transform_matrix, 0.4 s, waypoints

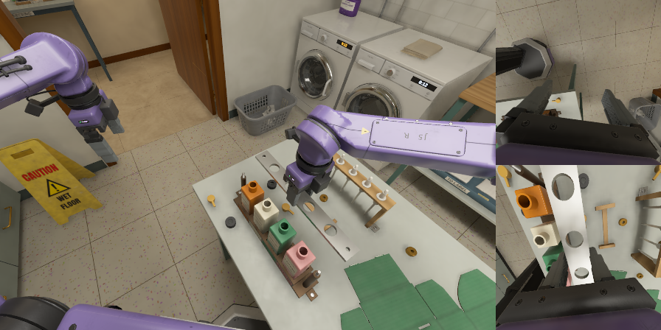R 418 -81 185, 0 0 -100, 64 -77 0, 41. L 465 401 257, 0 0 -100, 94 33 0, 94. Base. Camera 126 10 650, 62 8 -78, 13 -99 0
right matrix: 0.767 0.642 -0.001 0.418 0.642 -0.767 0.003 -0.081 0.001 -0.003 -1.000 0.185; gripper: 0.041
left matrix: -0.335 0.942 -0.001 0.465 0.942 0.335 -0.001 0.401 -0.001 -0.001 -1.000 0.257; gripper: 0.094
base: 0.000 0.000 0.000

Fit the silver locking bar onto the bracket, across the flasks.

right matrix: 0.768 0.640 -0.001 0.391 0.640 -0.768 0.003 -0.048 0.001 -0.003 -1.000 0.184; gripper: 0.001
